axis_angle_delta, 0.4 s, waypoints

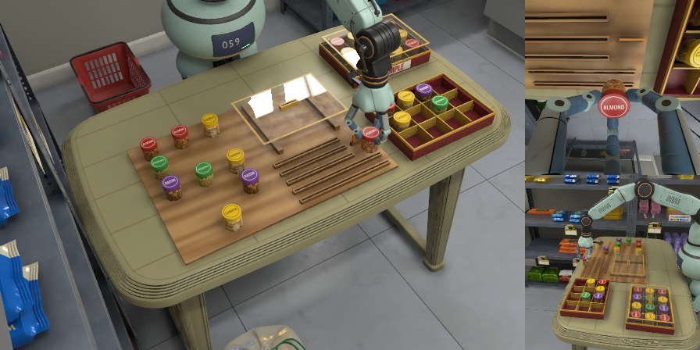R 646 89 121, 8 -3 -100, 50 87 1, 39, tips 0 -26 146, 26 15 146, -23 14 146. Base. Camera 1422 -555 1048, -62 28 -73, 47 88 -6

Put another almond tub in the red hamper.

position: 0.0 -0.1 0.0; rotation: 0.24 0.96 0.12 0.1; gripper: 2.4; thumb: 0.0 1.8 -0.7; index: -2.1 -1.6 -1.1; middle: 2.0 -1.3 -1.1
base: 0.1 6.6 0.0
